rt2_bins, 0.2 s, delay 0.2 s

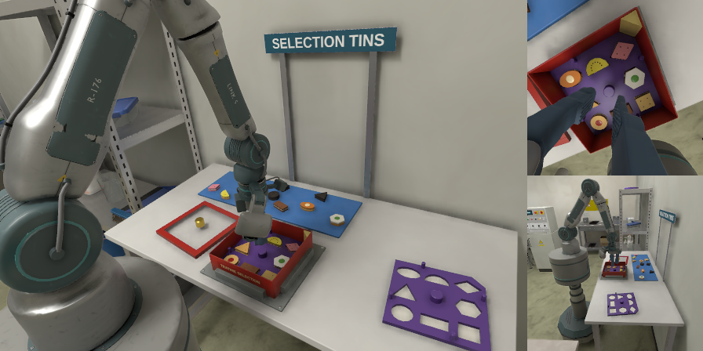R 390 -152 87, 0 0 -100, -84 -54 0, 32. Base. Camera -177 -444 611, 80 37 -48, 36 -93 -11

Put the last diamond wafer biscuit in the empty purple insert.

0 150 151 128 127 130 122 156 128 128 128
